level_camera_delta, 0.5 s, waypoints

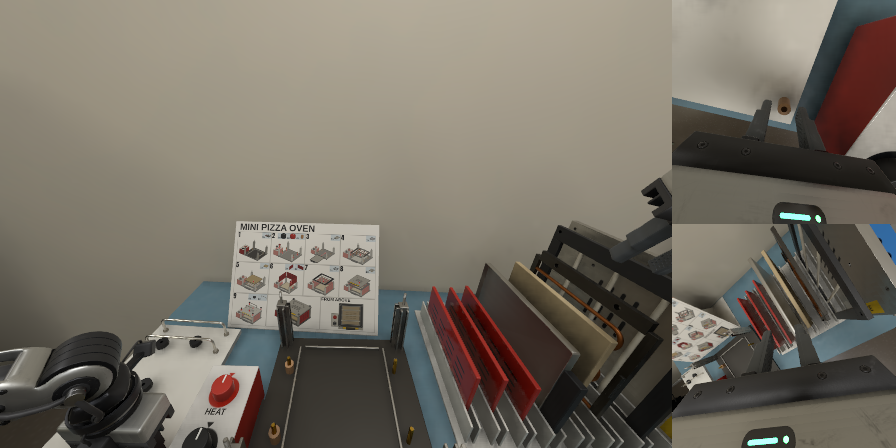R 395 154 247, 2 89 45, 89 19 -41, 30. L -302 472 179, 0 100 1, 100 0 -2, 35. Base. Head 2 23. Camera 1373, 0 40 92, 100 0 0

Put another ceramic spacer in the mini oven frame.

R500500500 L500515500
